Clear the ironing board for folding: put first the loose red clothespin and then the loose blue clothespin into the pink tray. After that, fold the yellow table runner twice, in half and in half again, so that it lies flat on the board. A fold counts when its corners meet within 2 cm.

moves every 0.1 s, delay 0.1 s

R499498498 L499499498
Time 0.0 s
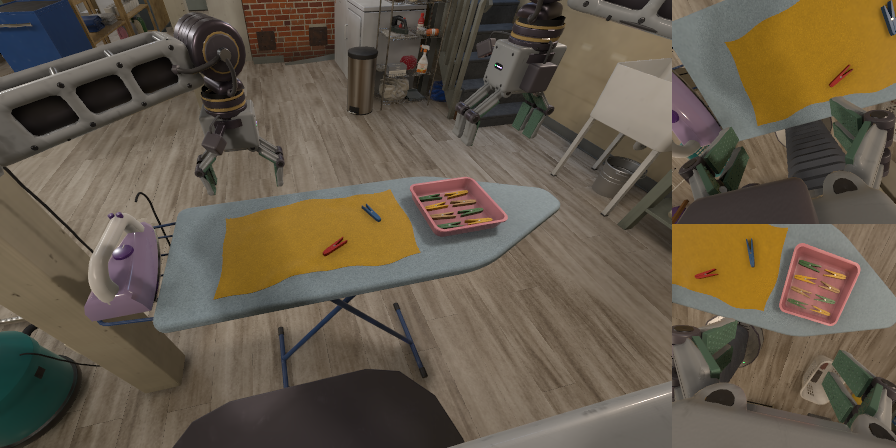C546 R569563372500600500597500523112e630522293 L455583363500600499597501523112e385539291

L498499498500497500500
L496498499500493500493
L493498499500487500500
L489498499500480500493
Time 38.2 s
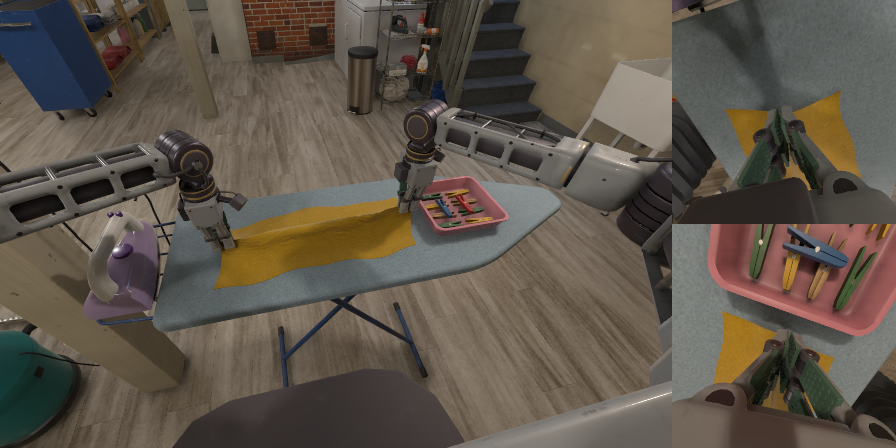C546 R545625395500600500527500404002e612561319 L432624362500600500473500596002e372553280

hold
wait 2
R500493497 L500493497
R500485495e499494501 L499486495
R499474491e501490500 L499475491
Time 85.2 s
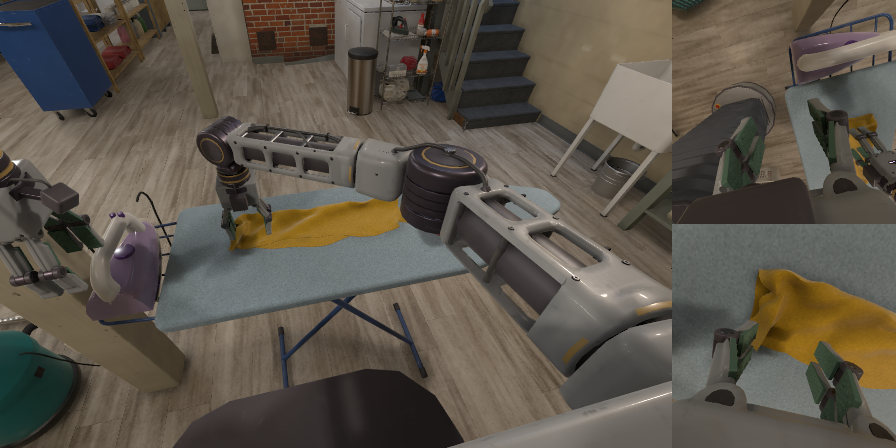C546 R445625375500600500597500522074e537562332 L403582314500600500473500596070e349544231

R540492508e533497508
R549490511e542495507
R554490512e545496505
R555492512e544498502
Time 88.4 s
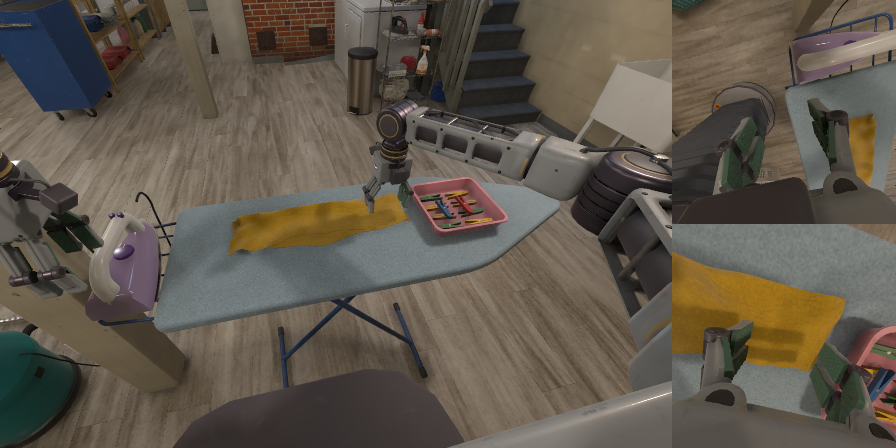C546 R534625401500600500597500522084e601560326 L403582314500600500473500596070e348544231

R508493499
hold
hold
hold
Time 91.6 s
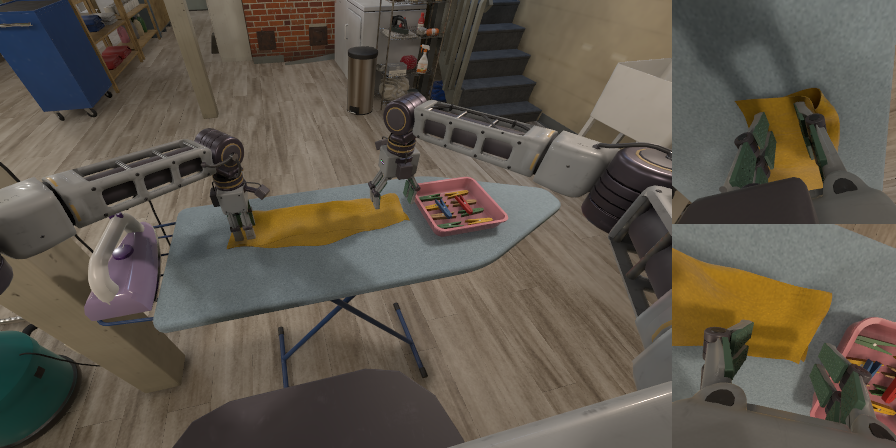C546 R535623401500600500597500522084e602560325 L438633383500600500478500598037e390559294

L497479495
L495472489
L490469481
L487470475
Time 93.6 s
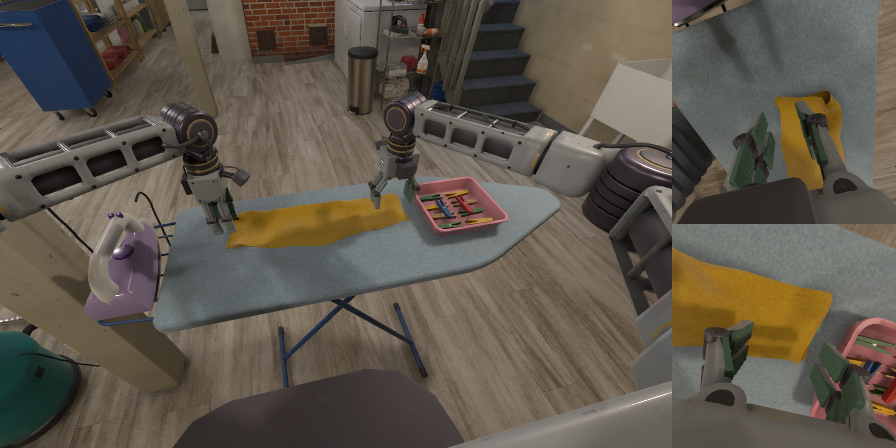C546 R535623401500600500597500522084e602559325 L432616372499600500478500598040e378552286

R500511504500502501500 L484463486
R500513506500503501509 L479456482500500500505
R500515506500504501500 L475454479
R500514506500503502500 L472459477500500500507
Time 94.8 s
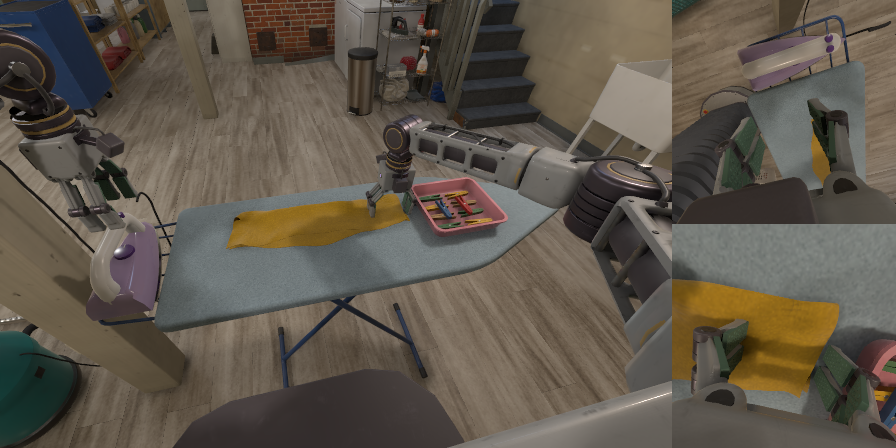C545 R536637406497600500599503515094e599565327 L400582344500600501478499598070e356541255

hold
hold
L501499499
hold
hold
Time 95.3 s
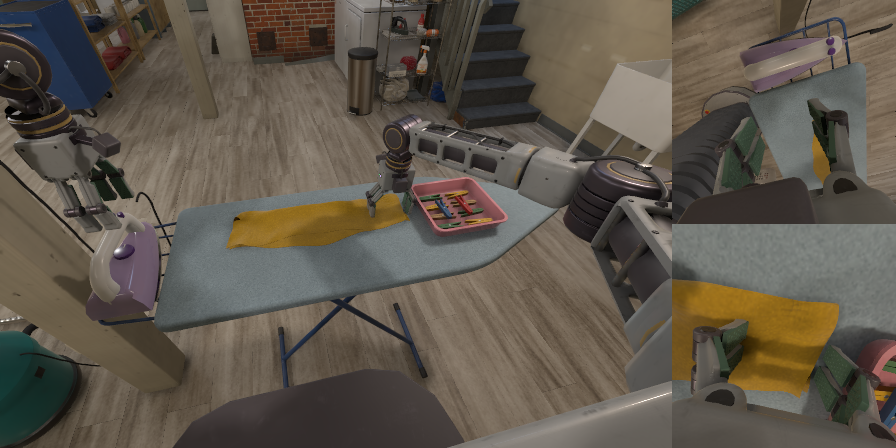C546 R536637406498600500599502515094e599565327 L399582344500600500478500598070e355541255

L501499500
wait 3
R499502499499500501495
R498502499499500501489
R496501498
R494503497499498501490 L501499500
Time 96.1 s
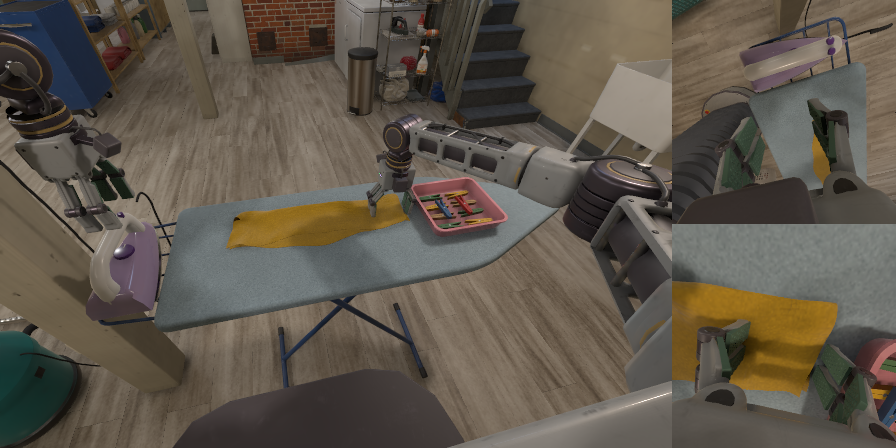C545 R536636407498600500599502514084e598565327 L399582344500600500478500598070e355541255

R494502497
R494503497499499502490
R495503497
R494503496499499502490
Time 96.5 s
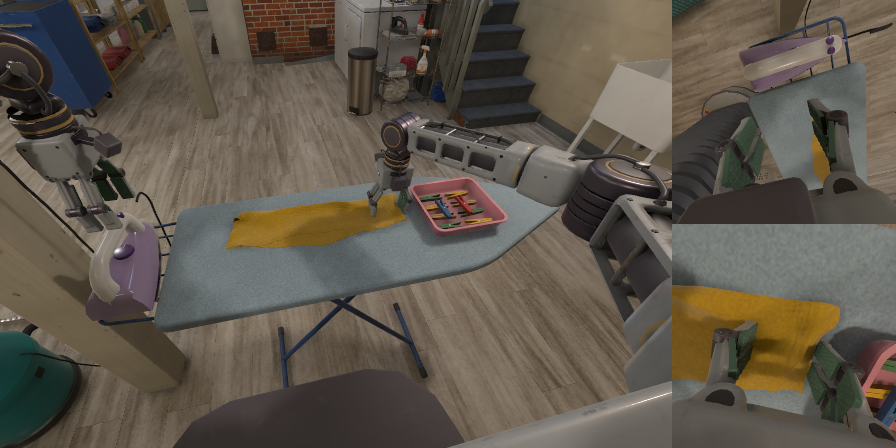C546 R534635406497600501599503515072e598565327 L399582345500600500478500598070e355541255

R492503496
R492503496498499502490
R491503496
R493503497499499502490
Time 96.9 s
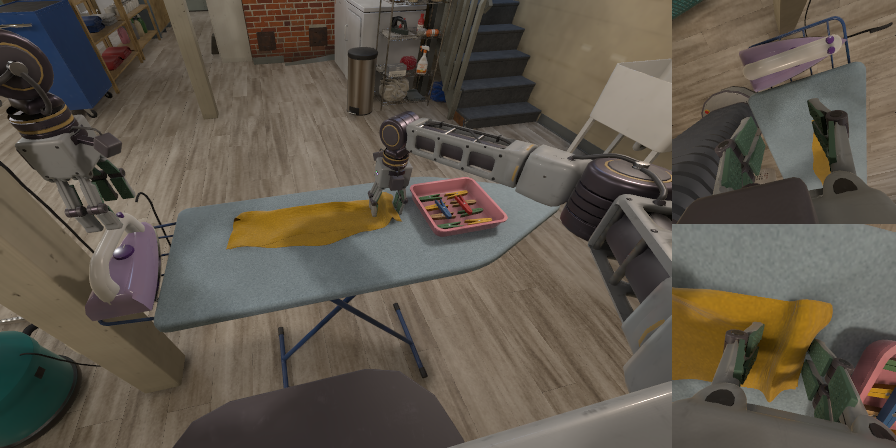C546 R533635406497600500599503515055e597565327 L399582345500600500478500598070e355541255

R492503496
R493503496499499502490
R492503496498499503500
R493504496498499503490
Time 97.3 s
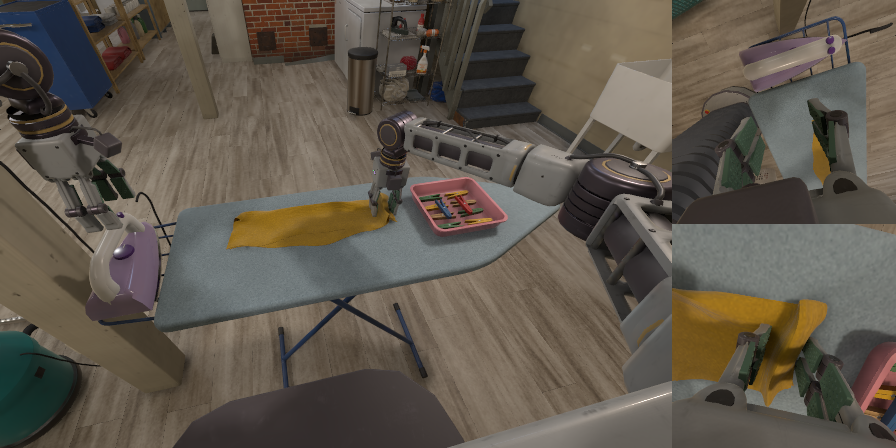C546 R531634406495600500599504515039e597565327 L399582345500600500478500598070e355541255

R492504496
R492504496499499503490
R492504496
R493503497498499503490
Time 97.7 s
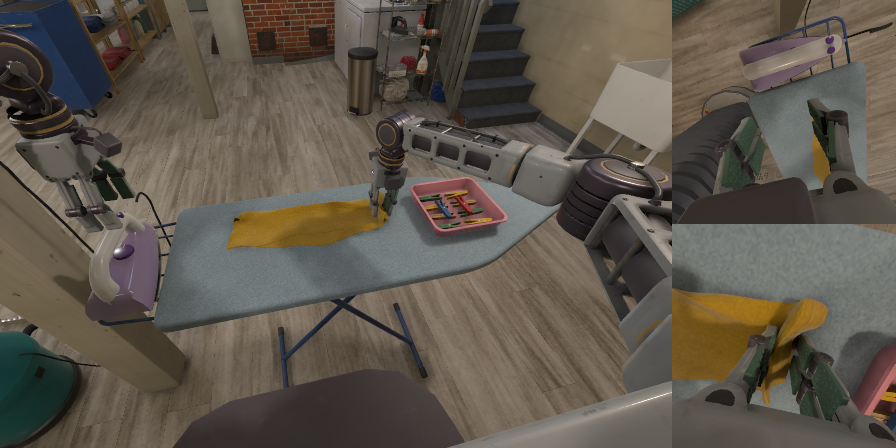C546 R529634405494600500599506515023e596565327 L399582345500600500478500598070e355541255

R492503497498499502490
R493503497499499501492
R493503496500499501495
R494503496500499501495 L500498499
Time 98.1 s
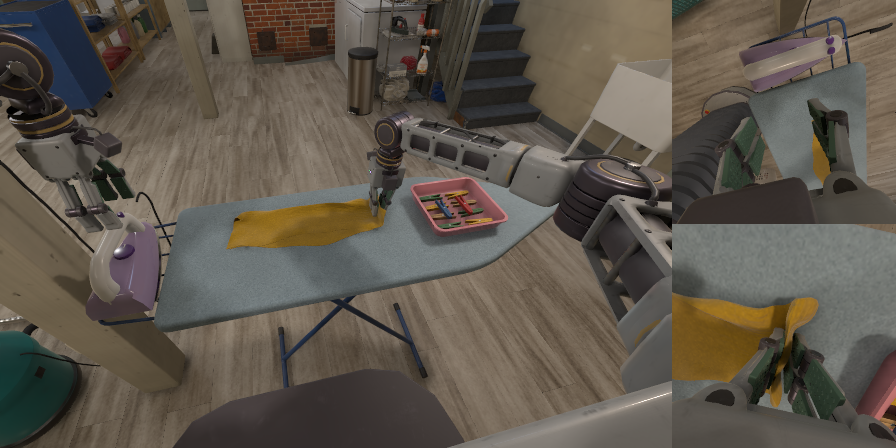C546 R527635405492600499599508515006e596566328 L400582345500600500478500598070e355541255

R494503497
R493503497499500500500
hold
hold
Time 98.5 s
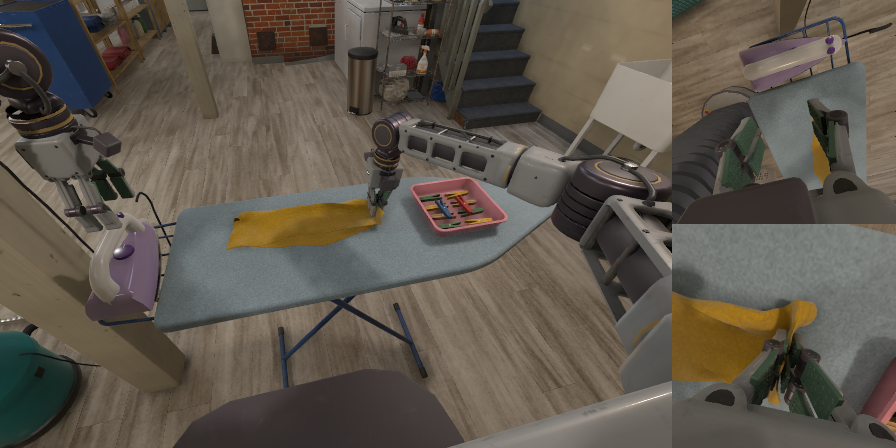C546 R525635405492600499598508515004e595566328 L399582344500600500478500598070e355541255

R498503497
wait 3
R498500497
R498496497
R498490498500499499500
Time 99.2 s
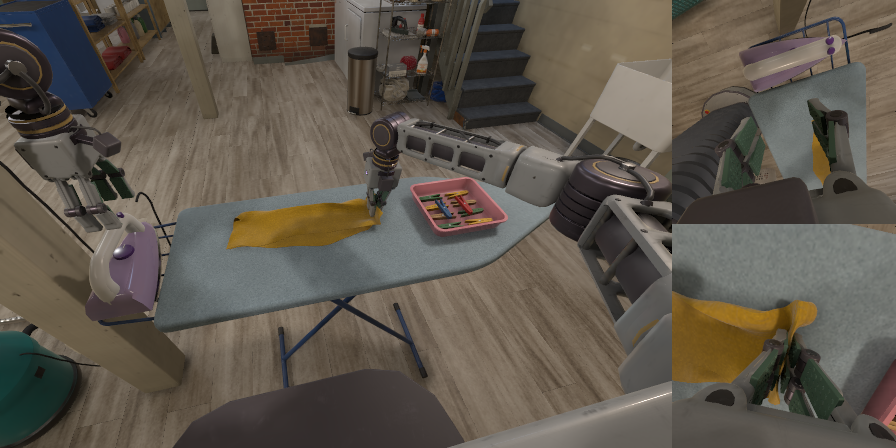C546 R525634404492600499599508515004e595566328 L399582344500600500478500598070e355541255

R498483498500500498500
R499480498500500498500
R499481498500500498500e494490504
R500485499
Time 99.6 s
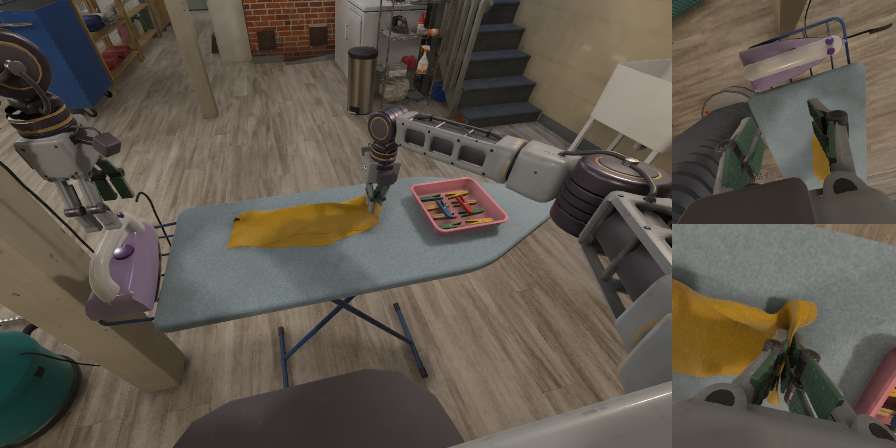C546 R524628404494600499599506515004e594563328 L400582344500600500478500598070e355541254

R499488499
R500494499500500499500
hold
hold
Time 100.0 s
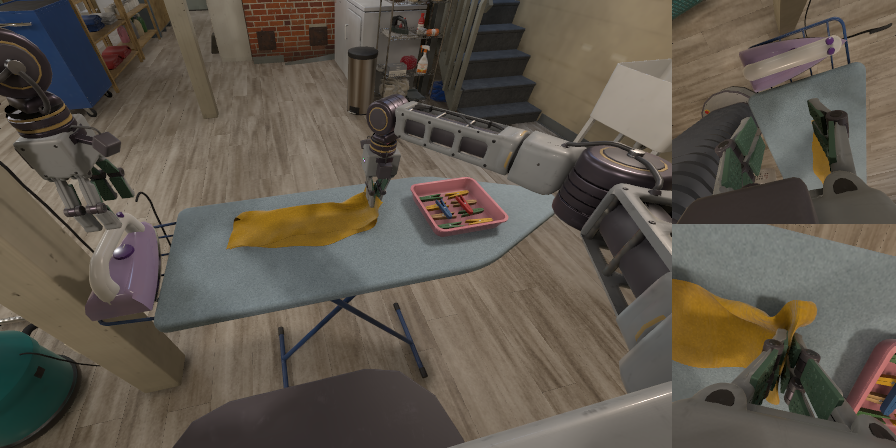C546 R523625404495600499599505515004e594561329 L400582344500600500478500598070e355541254

R496492498
R491484496
R484475495
R479470494501499500500
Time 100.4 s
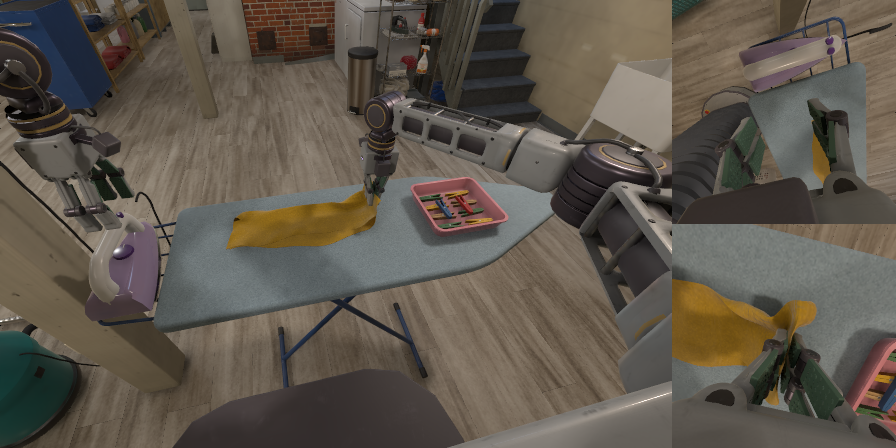C546 R522622403495600499599505515004e593560329 L399582344500600500478500598070e355541254

R475469494
R472470493500499500500
R468474491e476488508 L501499499
R464477491500499500500
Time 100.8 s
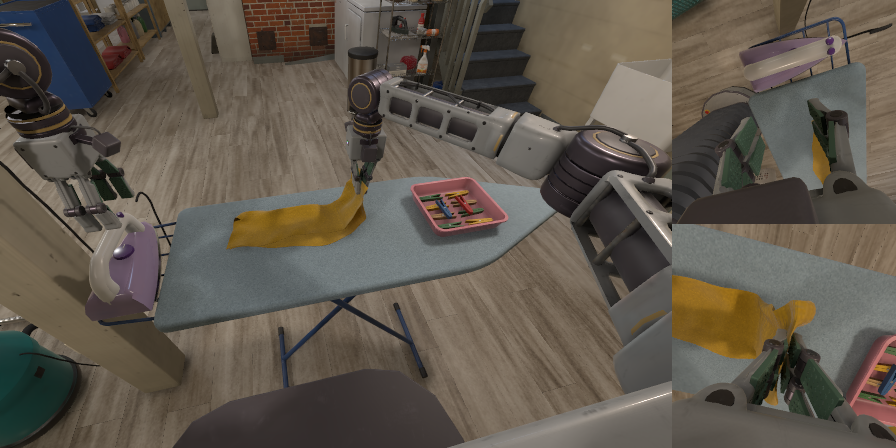C546 R512610401495600499598505517004e588556332 L399582344500600500478500598070e355541254

R462482490
R460486490500499500500
R459492489500499500500
R459496489
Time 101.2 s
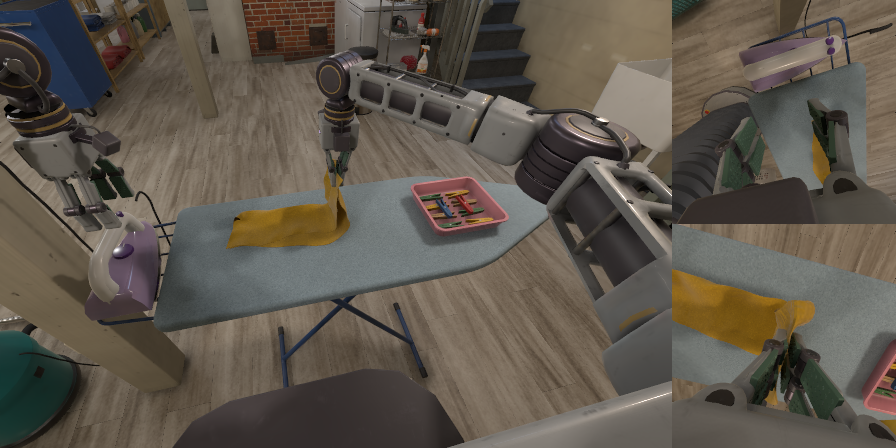C546 R494602397496600499598504518004e574552335 L400581344500600500478500598070e355541254

R459502489501498501500
R460507490e467500502
R462512490
R464514490500499500500
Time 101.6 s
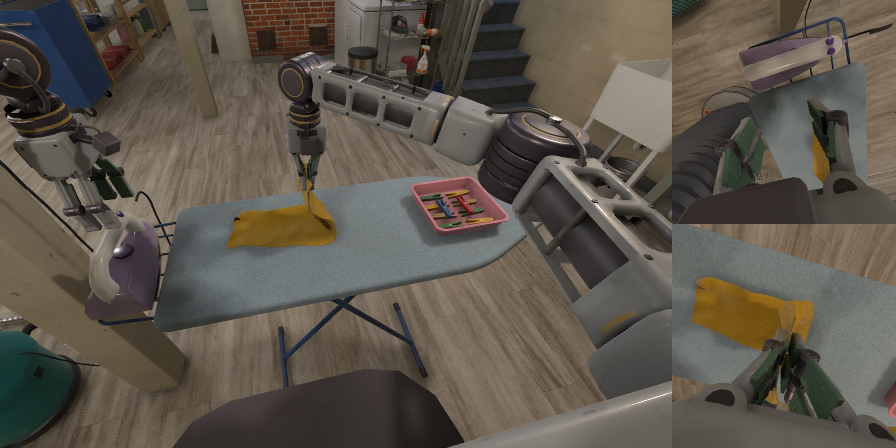C546 R478604393495600499598505520004e564553336 L400581344500600500478500598070e356541254

R468518490
R473518492
R480515494501499501500
R486511495
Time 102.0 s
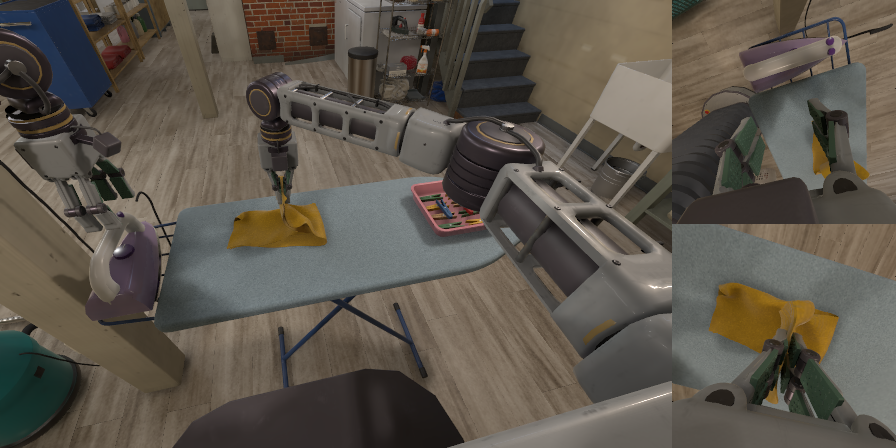C546 R464611390496600499598505521004e552556335 L400582344500600500478500598070e356541254

R494505497
hold
hold
hold
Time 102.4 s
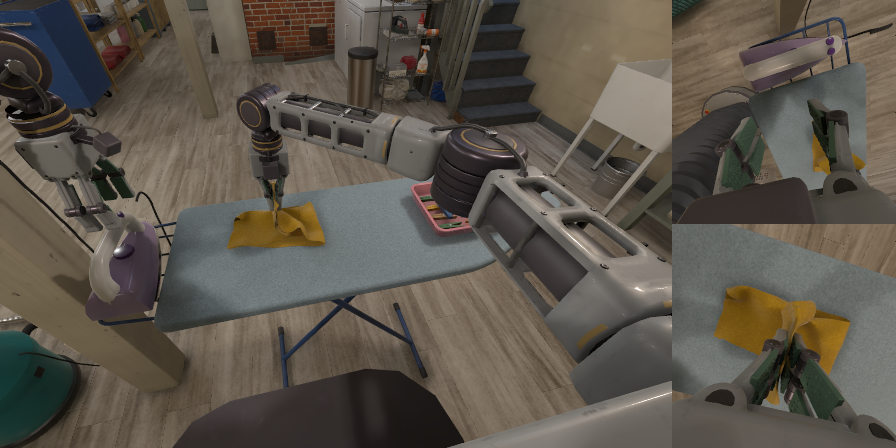C546 R460615389495600499598505521004e549558335 L400582344500600500478500598070e356541254

hold
hold
hold
R502498499
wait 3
R496501498
R488505496
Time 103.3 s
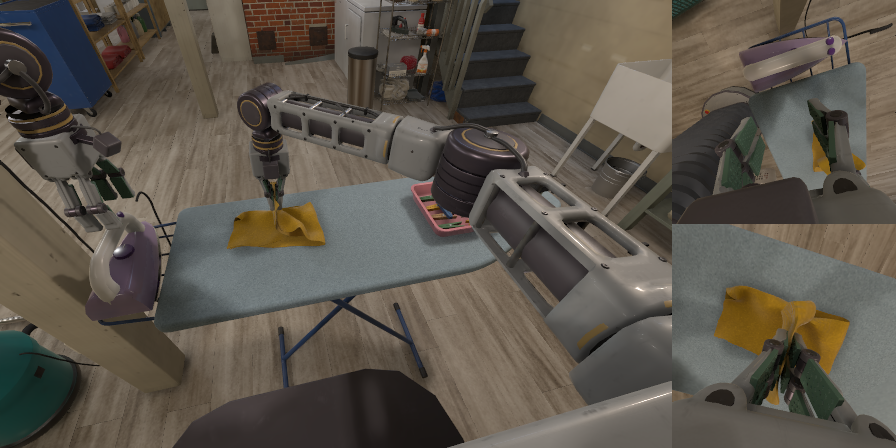C546 R460615389495600499598505521004e548558335 L400582344500600500478500598070e356541254

R479509493
R474512492
R475514492
R479515493
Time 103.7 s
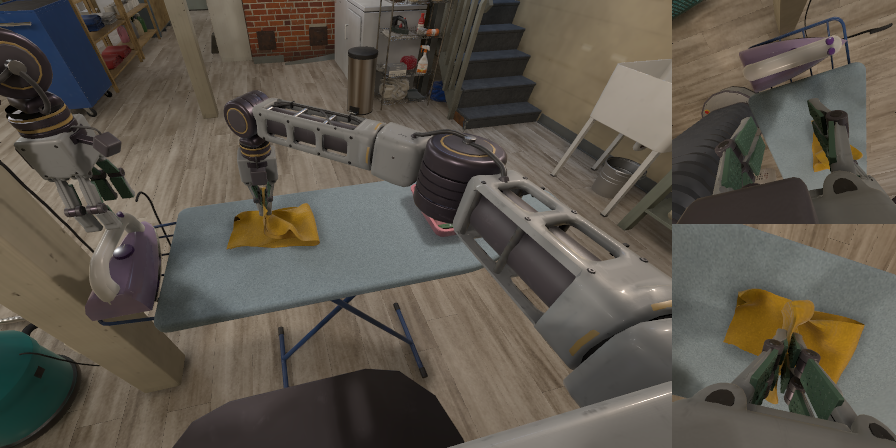C546 R450619387495600499598505521004e538560332 L400582344500600500478500598070e356541254

R483516495501499500500
R485516495
R488514495e476503492
R491509496
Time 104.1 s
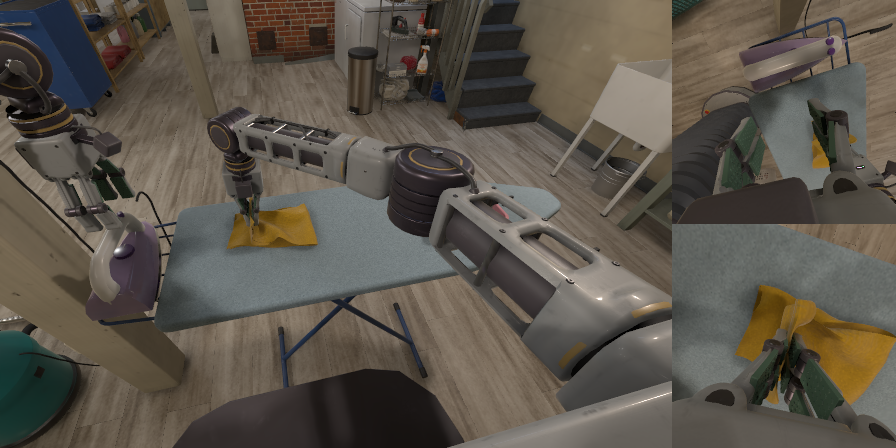C546 R443626385495600499597505522004e531563330 L400582344500600500478500598070e356541254

R496503498
hold
hold
hold
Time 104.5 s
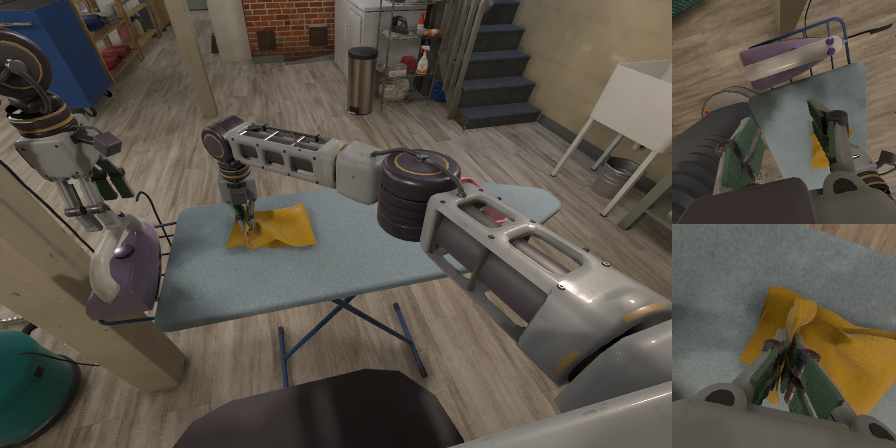C546 R440629385495600500597505522004e528563329 L400582344500600500478500598070e356541254

R501498498500500500510
R500498498500500500524
R498498498
R497499498500500500533
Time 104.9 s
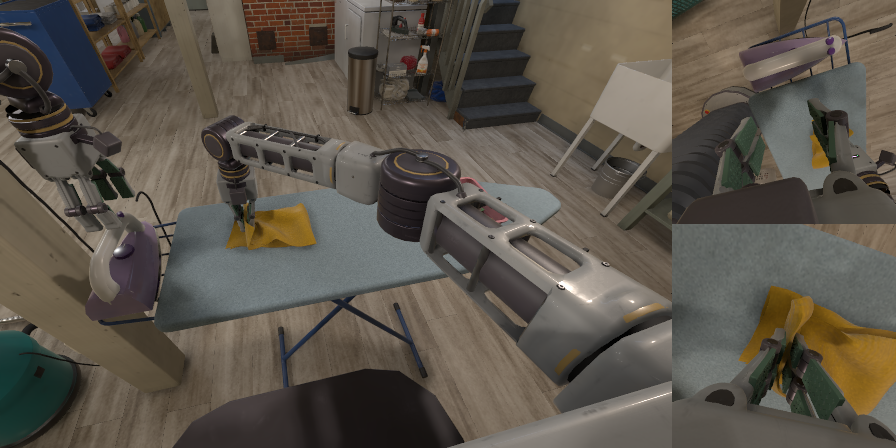C546 R440629384495600500597505522021e527563328 L400582344500600500478500598070e356541254

R497499497
R498499497500500500528
R498498498
R498498498500500500520
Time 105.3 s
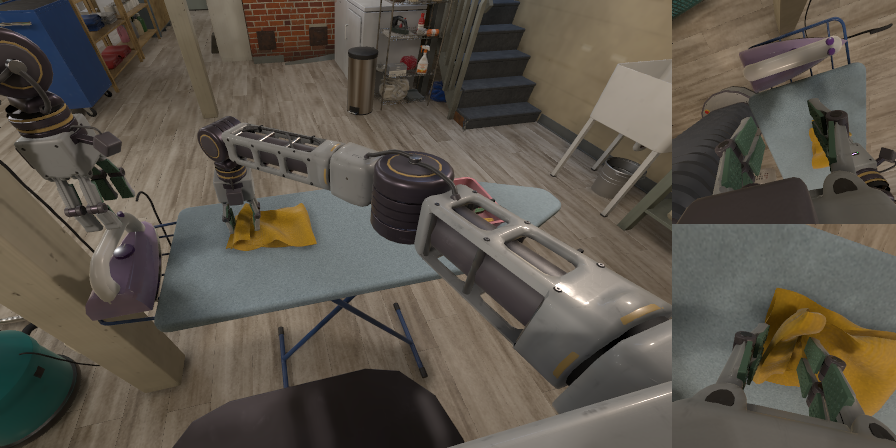C546 R438629384495600499597505522063e524563327 L400582344500600500478500598070e356541254

R498498497
R498499497
hold
hold
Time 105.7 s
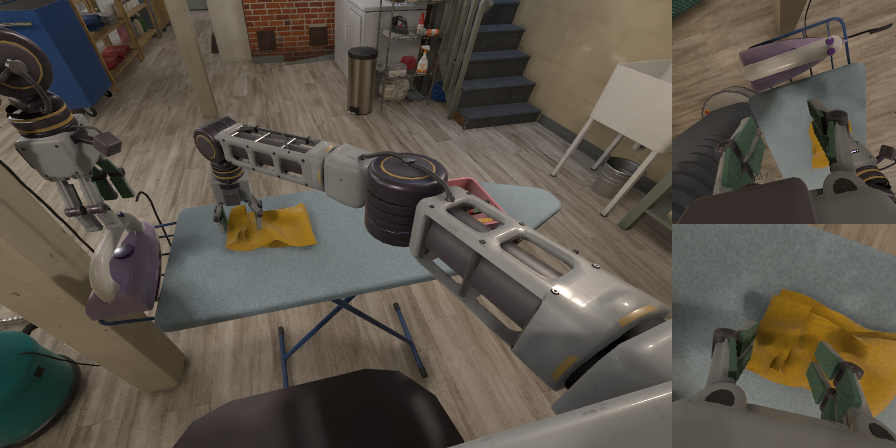C546 R436629384496600499597505522075e522563326 L400582344500600500478500598070e356541255

hold
hold
hold
R503498498
hold
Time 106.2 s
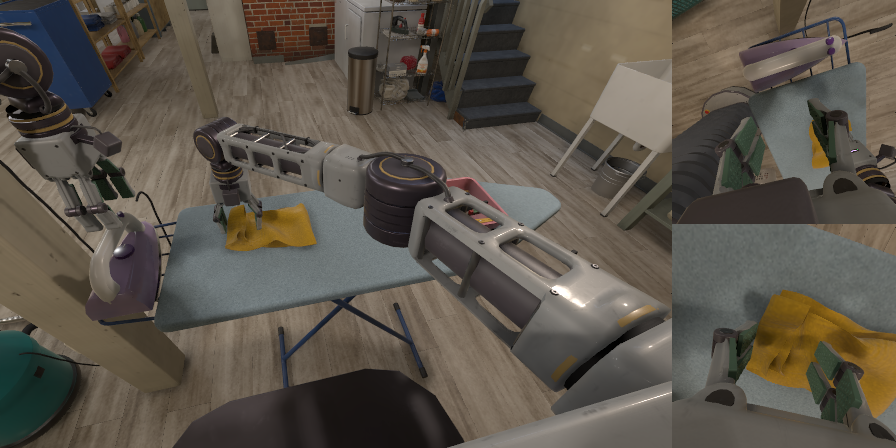C546 R437629384496600499597505522075e522563326 L400582344500600500478500598070e356541254

hold
hold
R501501498500500500507
R500505498500500500508
R500508498
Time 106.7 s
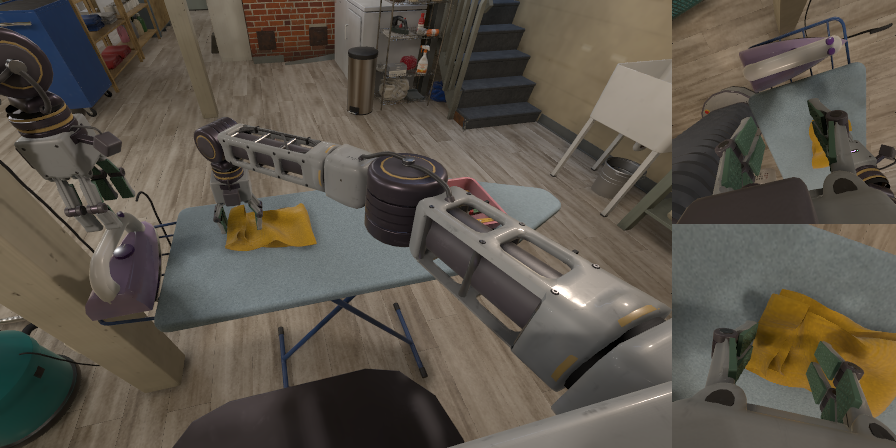C546 R437630384496600499597505522075e522563326 L400582344500600500478500598070e356541254

R501509498500500501490
R503505498
R506499499500500500478
R506493499
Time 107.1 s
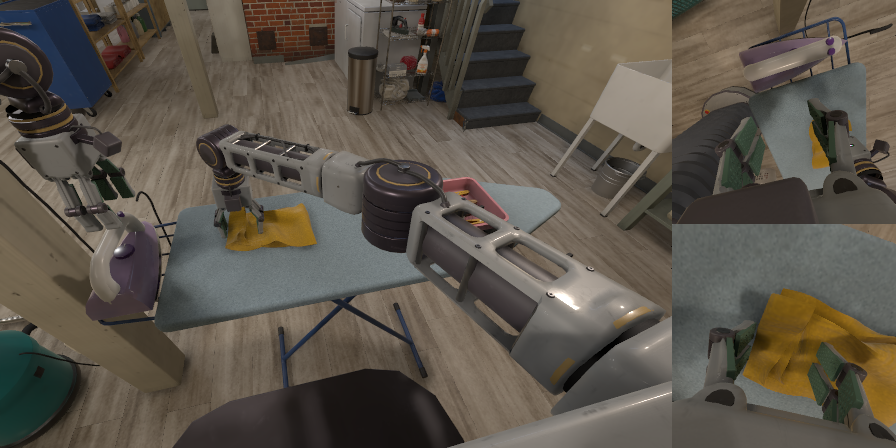C546 R437633384495600499597505522073e522565326 L400582344500600500478500598070e356541255

R506492499500500500490
R505492499500500501490
R505492499500500500479
R504492499
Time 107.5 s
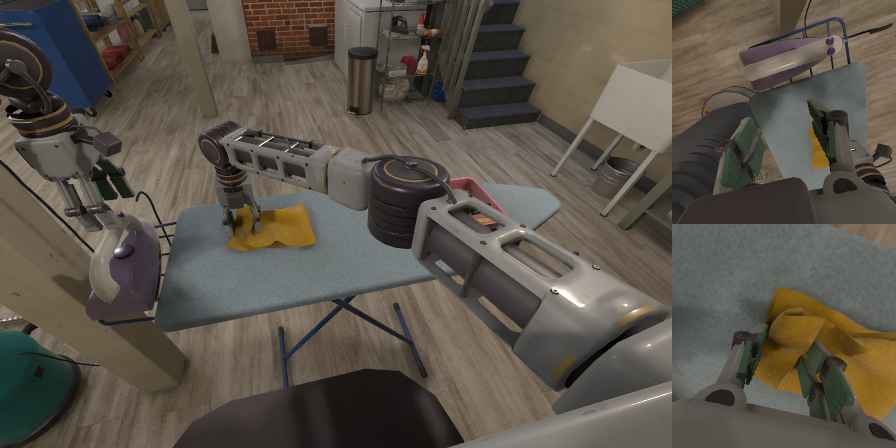C546 R438631384495600499597505522050e524564327 L400582344500600500478500598070e356541255

R505494499500500500490
R505496499500500500490
R504497499500500500490
R503498499500500500490
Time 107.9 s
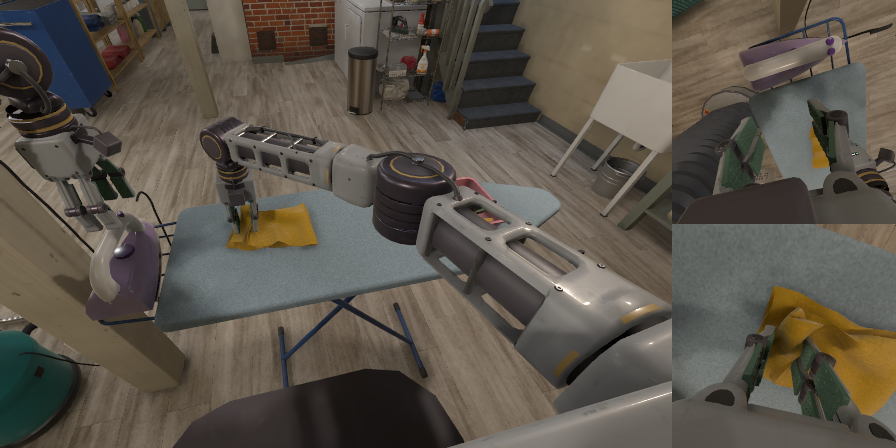C546 R439629384495600499597505522028e526563328 L400582344500600500478500598070e356541255

R504499499500500500490
R504499499500500500490
R503498499500500500493
R502498499500500500492
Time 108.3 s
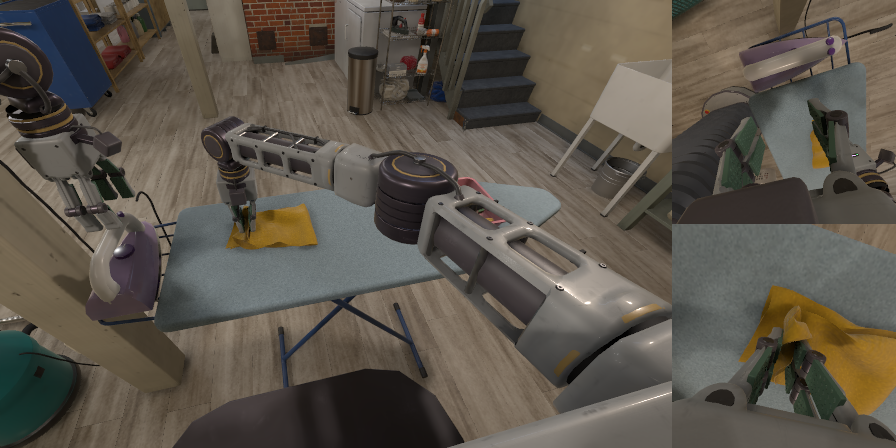C546 R440629384496600499597505522015e527563328 L400582344500600500478500598070e356541254

R502498498500500501493
R501498498501500501494
R502499499501500500494
R502498499500500500494
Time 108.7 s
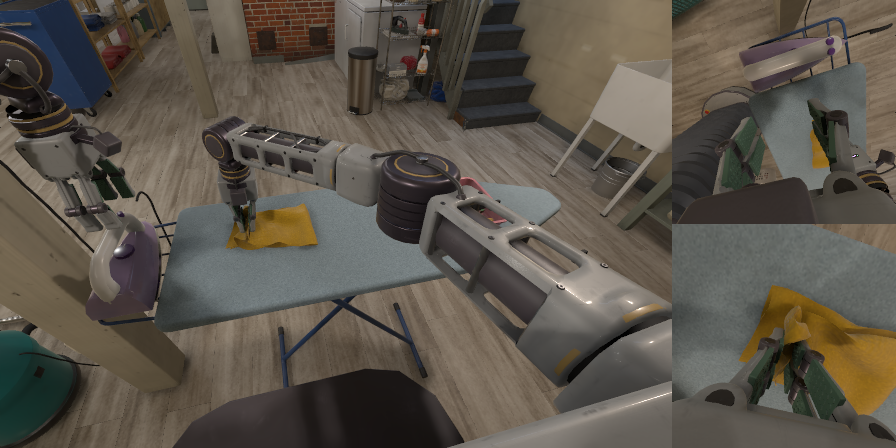C546 R440629384495600499597505523011e528564328 L400582344500600500478500598070e356541254

R502498498500500500494
R502498498500500500495
hold
hold
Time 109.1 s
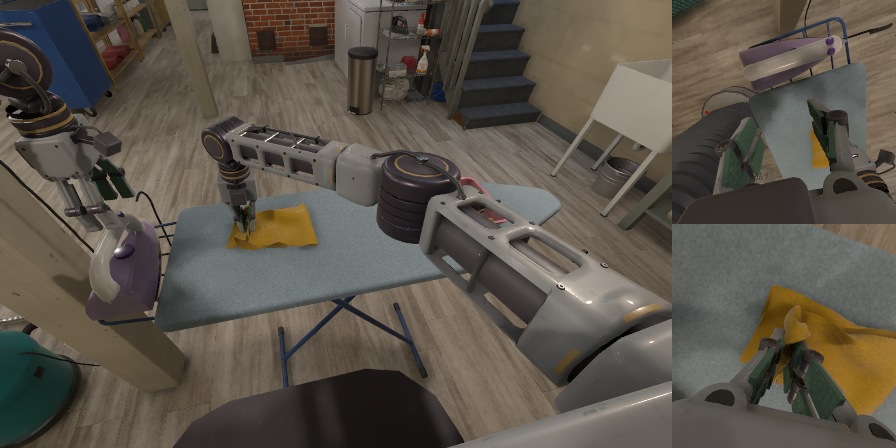C546 R440629384495600499597505523010e527564328 L400582344500600500478500598070e356541254

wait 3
R503501499
R505502500
R509503500
R512503500
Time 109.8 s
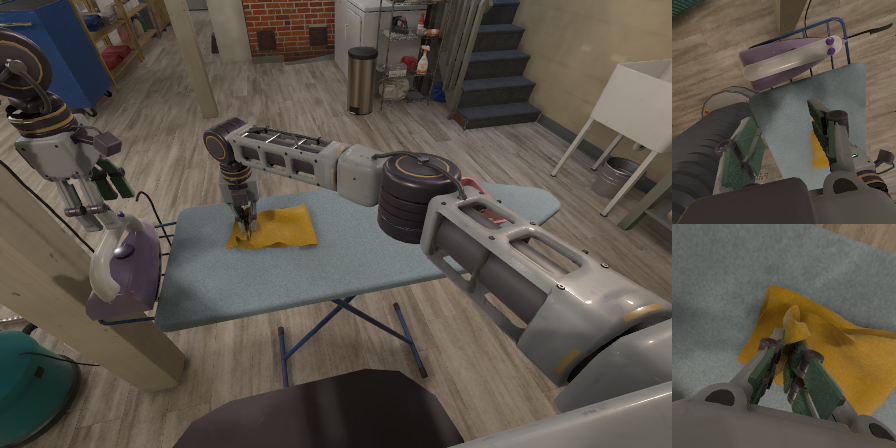C546 R441630385495600499597505523010e528564329 L400582344500600500478500598070e356541255

R513502501
R513501502
R513501502
R514501501
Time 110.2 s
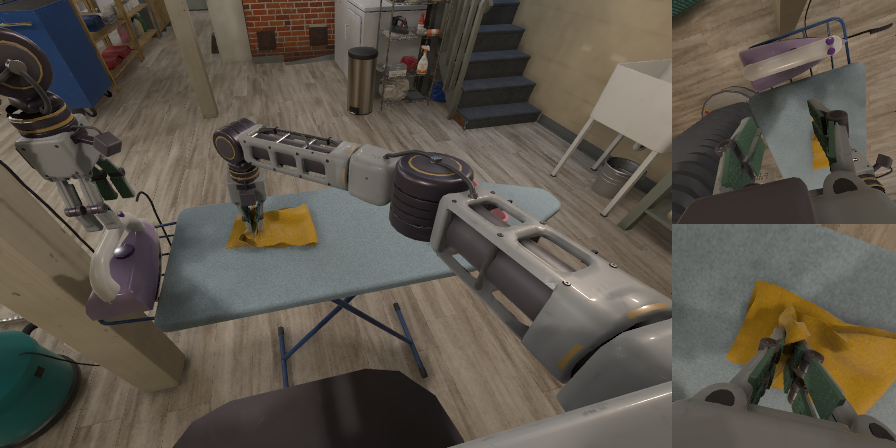C546 R445630386494600499597506523011e533565330 L400582344500600500478500598070e356541255

R512501501
R509501500
R506500500e497498499
hold
